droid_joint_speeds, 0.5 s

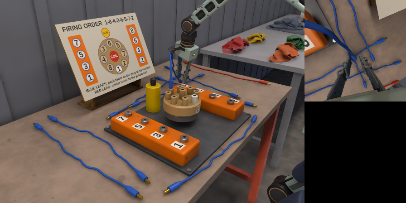R joints 11 55 7 75 -21 38 -74, 690 -124 852, 22 -16 -96, 96 -14 24, 32. Torso joints 364. Base. Camera 35 881 1311, 58 -68 -45, -76 -64 0

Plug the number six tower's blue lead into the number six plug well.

[-0.01, 0.04, -0.01, 0.00, -0.02, -0.06, 0.00, 0.77, 0.000, 0.000, 0.000, 0.000]
